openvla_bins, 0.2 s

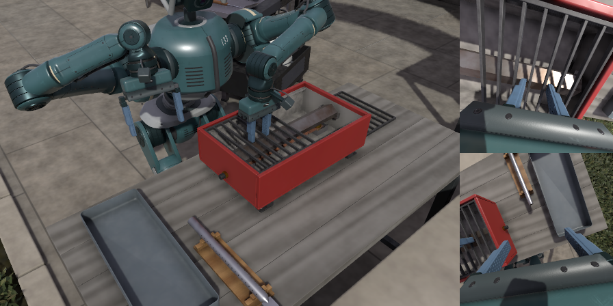R -175 -72 956, 17 91 38, -88 31 -35, 110. L 80 -54 1111, 1 78 63, -79 39 -47, 41. Base. Camera 799, -2 -78 -62

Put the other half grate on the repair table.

128 128 128 128 128 128 255 128 128 128 128 128 128 3 128 128 128
